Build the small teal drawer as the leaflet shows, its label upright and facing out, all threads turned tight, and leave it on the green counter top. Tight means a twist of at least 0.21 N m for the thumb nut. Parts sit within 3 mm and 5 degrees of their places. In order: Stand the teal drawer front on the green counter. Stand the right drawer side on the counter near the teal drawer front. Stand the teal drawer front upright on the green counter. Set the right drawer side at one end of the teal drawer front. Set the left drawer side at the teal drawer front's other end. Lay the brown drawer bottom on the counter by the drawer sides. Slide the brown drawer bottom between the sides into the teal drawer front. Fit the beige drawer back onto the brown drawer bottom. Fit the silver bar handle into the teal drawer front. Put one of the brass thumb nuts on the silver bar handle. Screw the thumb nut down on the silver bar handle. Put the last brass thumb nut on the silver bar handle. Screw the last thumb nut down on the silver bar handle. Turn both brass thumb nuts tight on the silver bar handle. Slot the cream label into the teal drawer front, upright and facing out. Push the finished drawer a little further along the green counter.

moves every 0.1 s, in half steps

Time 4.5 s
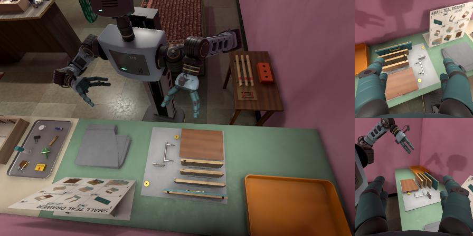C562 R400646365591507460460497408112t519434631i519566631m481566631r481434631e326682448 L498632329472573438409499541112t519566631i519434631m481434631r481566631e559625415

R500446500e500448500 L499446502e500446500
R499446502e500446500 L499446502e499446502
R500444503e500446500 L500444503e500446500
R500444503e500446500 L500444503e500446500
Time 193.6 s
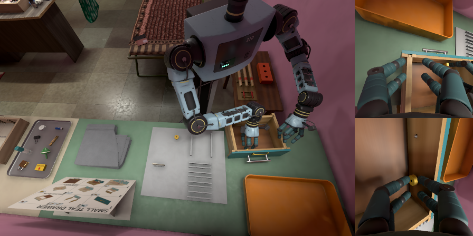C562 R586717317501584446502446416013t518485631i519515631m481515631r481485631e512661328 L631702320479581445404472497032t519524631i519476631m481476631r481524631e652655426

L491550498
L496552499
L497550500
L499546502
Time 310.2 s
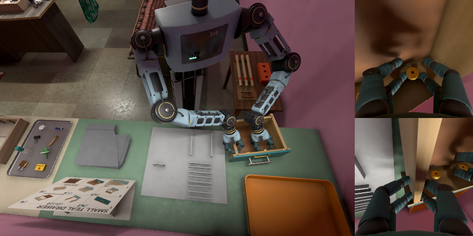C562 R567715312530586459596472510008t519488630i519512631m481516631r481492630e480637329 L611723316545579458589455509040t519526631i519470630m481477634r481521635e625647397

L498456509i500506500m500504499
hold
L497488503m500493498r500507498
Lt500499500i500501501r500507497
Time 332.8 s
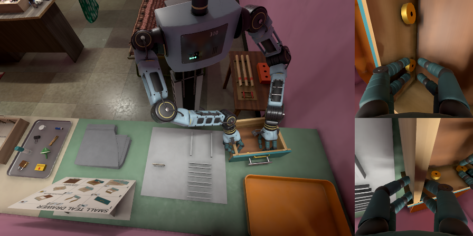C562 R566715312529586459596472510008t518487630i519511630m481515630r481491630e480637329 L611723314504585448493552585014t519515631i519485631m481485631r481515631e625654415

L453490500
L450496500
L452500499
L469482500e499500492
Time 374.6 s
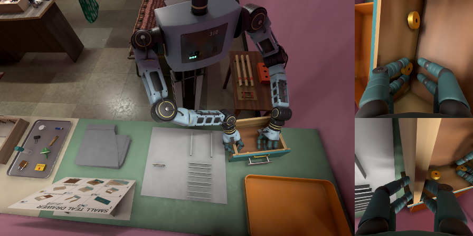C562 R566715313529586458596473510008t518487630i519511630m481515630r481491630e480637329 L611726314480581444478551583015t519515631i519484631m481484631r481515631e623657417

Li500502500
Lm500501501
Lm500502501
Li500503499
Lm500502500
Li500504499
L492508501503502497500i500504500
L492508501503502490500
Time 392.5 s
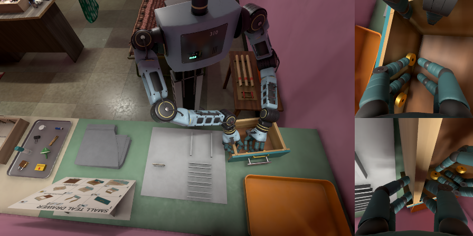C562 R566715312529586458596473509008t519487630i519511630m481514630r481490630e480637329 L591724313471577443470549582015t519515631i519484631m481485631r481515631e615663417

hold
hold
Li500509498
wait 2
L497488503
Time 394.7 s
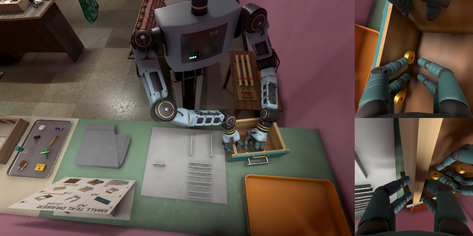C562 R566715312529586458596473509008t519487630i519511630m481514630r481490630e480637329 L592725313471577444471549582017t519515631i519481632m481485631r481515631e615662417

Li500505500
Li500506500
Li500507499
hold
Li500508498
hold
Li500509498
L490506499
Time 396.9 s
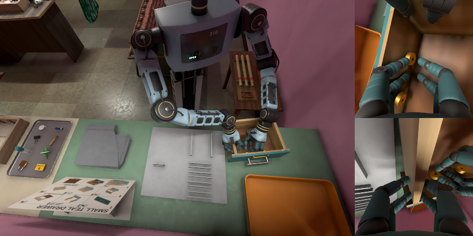C562 R566715312528586458596473509008t519487630i519511630m481514630r481490630e480637329 L591724313471577443470549582015t519515631i519484631m481485631r481515631e615663417

Li500513496
hold
hold
Li500514496
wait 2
L490492502
Ri500464474m500464475r500535477 L497476500501502498500i500514496
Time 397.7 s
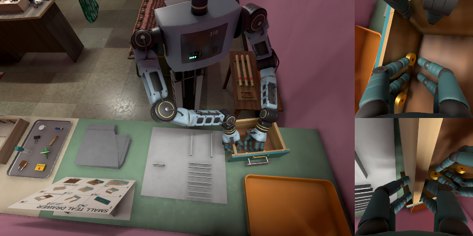C562 R566715312528586458596473509008t519487630i519511630m481514630r481490630e480637329 L591724313471577443470549582015t519515631i519484631m481485631r481515631e615663417

L514462502502502491500i500515496
L536456504503500481500
L556456508503502471500i500499500
L563464509504502461500i500491502
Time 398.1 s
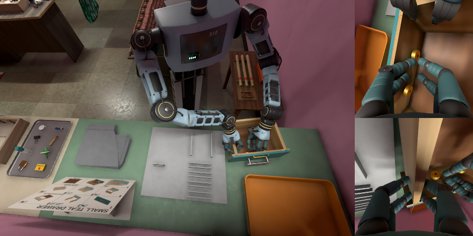C562 R566715312529586458596473509008t519487630i519511630m481514630r481490630e480638329 L594719313475579444474550583002t519515631i519497628m481485631r481515631e618660418

L567476507504502454500i500489503
L567488507506500450500
L569500505505500457500
L570508507503500469500
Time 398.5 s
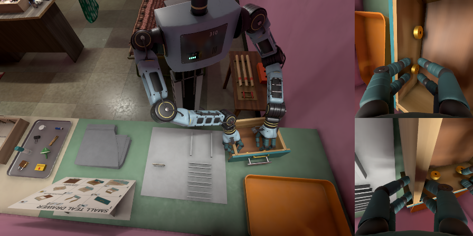C562 R566715312529586458596473510008t519487630i519511630m481514630r481490630e480637329 L607715314498585447489552584013t519515631i519486631m481485631r481515631e621658418

L571518505501500480500
L566526506
L549536504
L526544503
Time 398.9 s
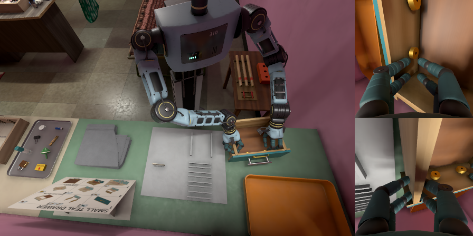C562 R566715312529586458596473510008t519487630i519511630m481514630r481490630e480637329 L618719315505585447493553585013t519515631i519486631m481485631r481515631e623656418

L502536501
L486520501
L477506499
L473502501
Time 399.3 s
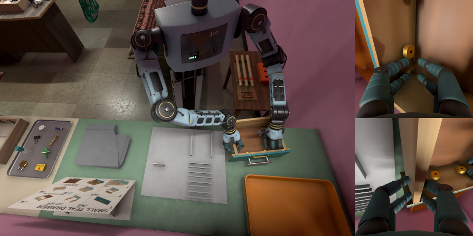C562 R566715312529586458596473510008t519487630i519511630m481514630r481490630e480637329 L619723315506585447493553584014t519515631i519485631m481485631r481515631e622658418

hold
hold
hold
L478502498
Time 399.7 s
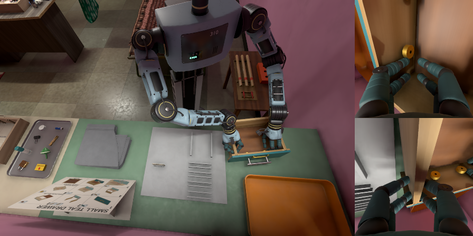C562 R566715312528586458596473509008t519487630i519511630m481514630r481490630e480637329 L618723315507585447492553584015t519515631i519484631m481485631r481515631e621658418

L478502498500504503500
hold
Li500502500
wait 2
L478498498i500502499e504496495
L477496499
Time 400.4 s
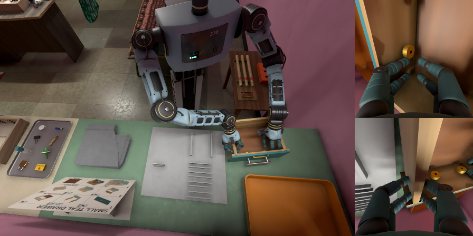C562 R566715312528586458596473509008t519487630i519511630m481514630r481490630e480637329 L618723315506585447492553584015t519515631i519484631m481485631r481515631e621658418

L477492499
L477492499i500503500
L482488500
L492482501
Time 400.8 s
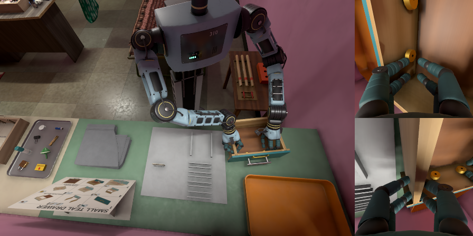C562 R566715312529586458596473509008t519487630i519511630m481514630r481490630e480638329 L615722315505585447492553584015t519515631i519484631m481485631r481515631e622657418

L507474501
L513468500i500500499
L512476502i500499500
Li500498500
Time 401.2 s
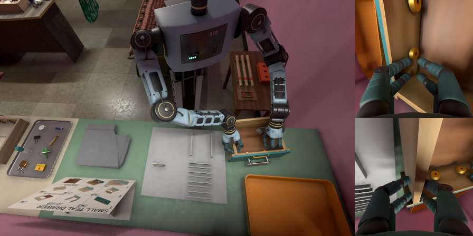C562 R566715312529586458596473509008t519487630i519511630m481514630r481490630e480637329 L616717315505585447493553585012t519515631i519486631m481485631r481515631e624656418

hold
hold
hold
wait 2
L510510501500502500500
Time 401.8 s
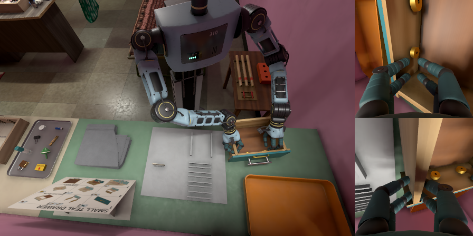C562 R566715312529586458596473510008t519487630i519511630m481514630r481490630e480637329 L617717315505585447493553585014t519515631i519485631m481485631r481515631e624656419

L518522500
L518534500
L510538501500502500500
L494528500
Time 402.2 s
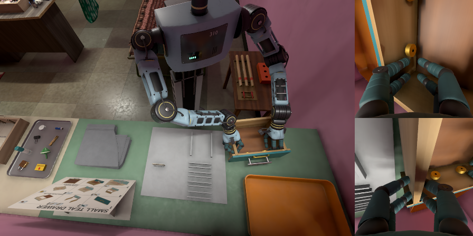C562 R566715312529586458596473510008t519487630i519511630m481514630r481490630e480637329 L619722315504585447494553585014t519515631i519485631m481485631r481515631e623656418

L484516500
L477504499
L472502500
L467502499
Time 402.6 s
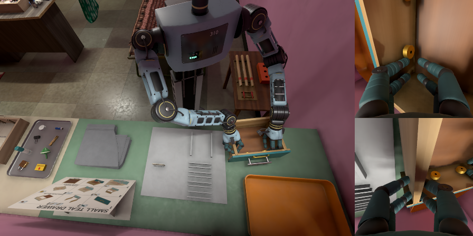C562 R566715312528586458596473510008t519487630i519511630m481514630r481490630e480637329 L618723315505585447494553585015t519515631i519484631m481485631r481515631e622657418

L464502499
L463506498i500502501
L466508497
L469510497
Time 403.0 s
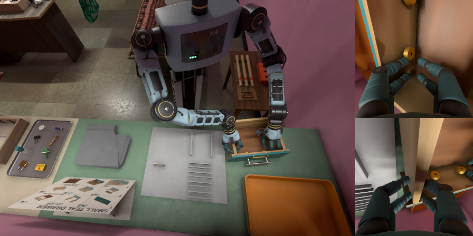C562 R565715312528586458596473509008t519487630i519511630m481514630r481490630e480637329 L616722315505584446493554584017t519515631i519482631m481485631r481515631e622658418

Rt500525486i500465475m500465477r500536474 Li500505500
hold
L473512498i500506500
hold
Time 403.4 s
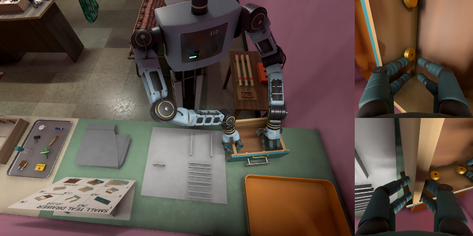C562 R565715312528586458596473509008t518487630i519511630m481514630r481490630e480637329 L616722315505584446492554584017t519515631i519482631m481485631r481515631e621658418

Li500507500
hold
Li500508499
Li500509499
hold
L476516498i500510498
L473516498
L470518498i500510498
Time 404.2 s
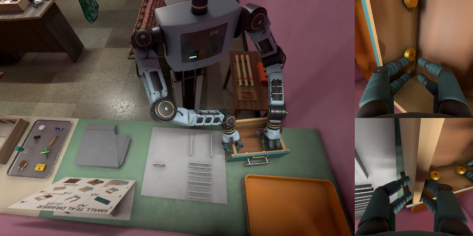C562 R565715312528586458596473509008t518487630i519511630m481514630r481490630e479637329 L616722314505584446492555583016t519515631i519483632m481485631r481515631e621658418

L469520497i500510498
Li500511498
L470520498
hold
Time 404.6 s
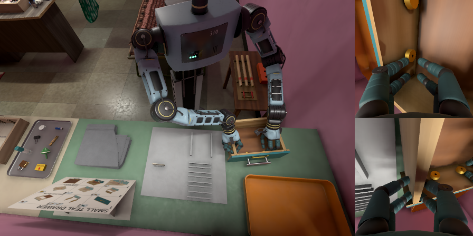C562 R565715312528586458596473509008t518487630i519511630m481514630r481490630e480637329 L615722314505584445492555583016t519515631i519483631m481485631r481515631e621658418

Li500512498
Li500512497
Li500512497
Li500511497
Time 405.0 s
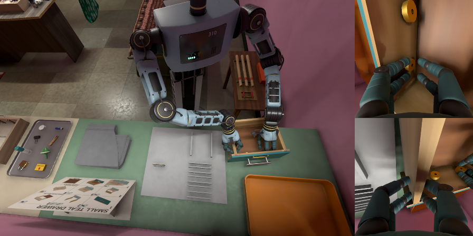C562 R565715312529586458596472509008t518488629i519511630m481514630r481490630e480638330 L611723313503584446494554584013t519515631i519485631m481485631r481515631e620659417

hold
hold
hold
Rt500524487r500535476 L500496506i500511496
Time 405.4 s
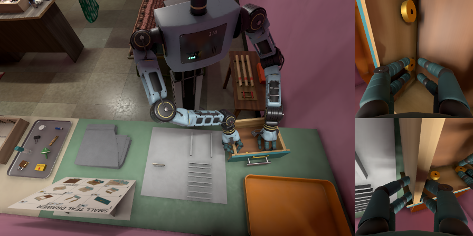C562 R565715312529586458596472509008t518488629i519511630m481514630r481490630e480638329 L611723313503584446494554584014t519515631i519485632m481485631r481515631e620659417

L496484505503500500500
L492474504502500510500i500511496
L485468503499500520500
L472472502498500530500i500501499
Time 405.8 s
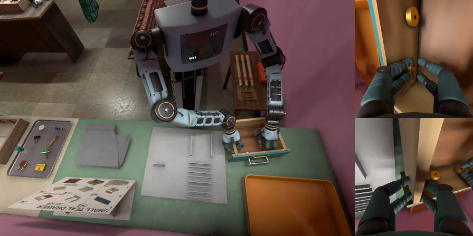C562 R566715312529586458596473510008t518487629i519511630m481515630r481491630e480638329 L610720314500585447492553585005t519515631i519493629m481485631r481515631e621658417

L460482501498500537500i500493502
L453500497498500543500i500491502
L450514497497500544500
L453528497498500543500i500496501
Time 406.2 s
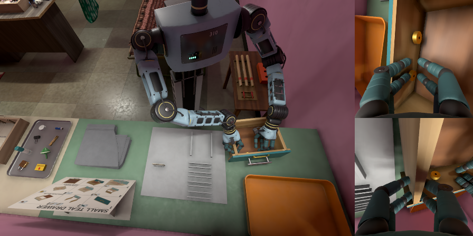C562 R566715312529586458596472510008t518487629i519511630m481515630r481491630e480638329 L603719313481582446480551584012t519515631i519487630m481485631r481515631e621658418

L457536498498500537500
L464534499498500527500
L472528500497500519500
L476518501
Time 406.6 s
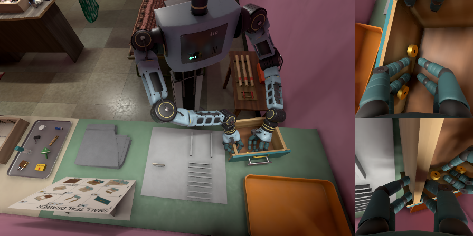C562 R566715312529586458596472510008t518487629i519511630m481515630r481491630e480638329 L596724313468577445472547583014t519515631i519485631m481485631r481515631e618661417

L480510502
L480504502
L477502499
L471502497i500501500
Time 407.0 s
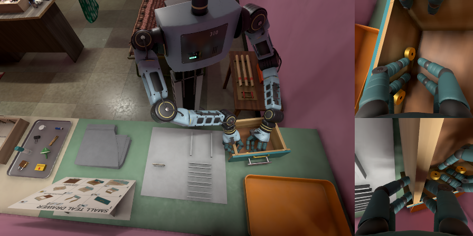C562 R566715312529586458596473510008t518487629i519511630m481514630r481490630e480637329 L594726313466576444470547583015t519515631i519483631m481485631r481515631e617661417

L466502497i500502500
L463502498
L463502498i500503500
Li500504500
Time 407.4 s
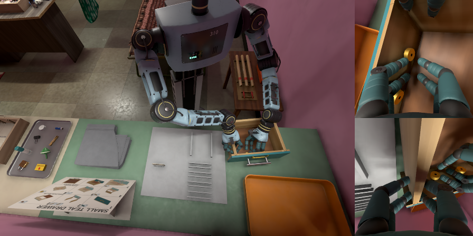C562 R565715312528586458596473509008t518487630i519511630m481514630r481490630e479637329 L592725313466575443469548582017t519515631i519481631m481485631r481515631e616662417

Li500506500
Li500507500
Li500508500
Li500509500
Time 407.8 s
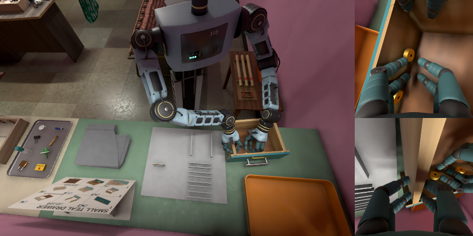C562 R565715312528586458596473509008t518487630i519511630m481513630r481489630e479637329 L592725313466575443468548582018t519515631i519481632m481485631r481515631e616662417

Li500510499
L476506498i500510499
Li500511498
L476506498
Li500512498
Li500513497
L473504498
L470502498i500514497
L467502499i500514496
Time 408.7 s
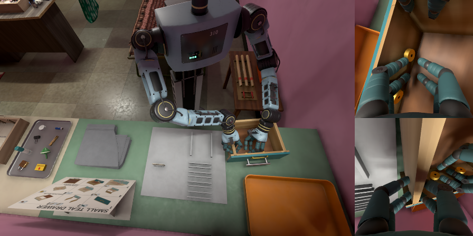C562 R565715312528586458596473509008t518487630i519511630m481513630r481489630e479637329 L592725313467575443468548582017t519515631i519482632m481485631r481515631e616662417

Li500515496
L469504497
Li500516496
Li500516495
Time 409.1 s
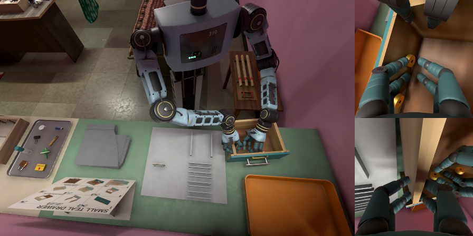C562 R565715312528586458596473509008t518487630i519511630m481513630r481489630e480638329 L589724312466574443469548582017t519515631i519482632m481485631r481515631e615662417

Li500517495
hold
Li500517495
hold
Li500518495
hold
Li500518494
L491518505i500519494
L489522504
L488524505
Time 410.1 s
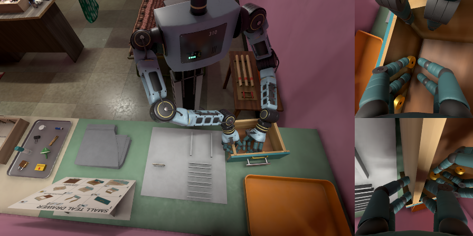C562 R565715312528586458596473509008t518487630i519511630m481513630r481489630e480638329 L588723312466574442469549581016t519515631i519483632m481485631r481515631e615663417

L488528505
L486528504i500520493
L485530503
Li500522493
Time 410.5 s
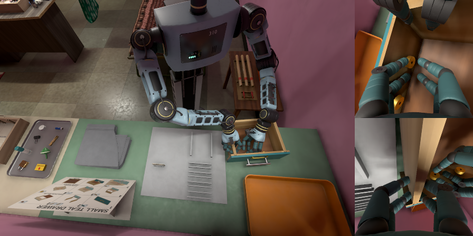C562 R565715312528586458596473509008t518487630i519511630m481513630r481489630e480638329 L588724312466573441469550581017t519515631i519482631m481485631r481515631e615663417

hold
Li500523493
Li500524492
hold
Li500525492
Li500526492
Li500526491
Li500527491
hold
L485530503i500528491
L483532501i500528490
L482536503i500529490
L480538502
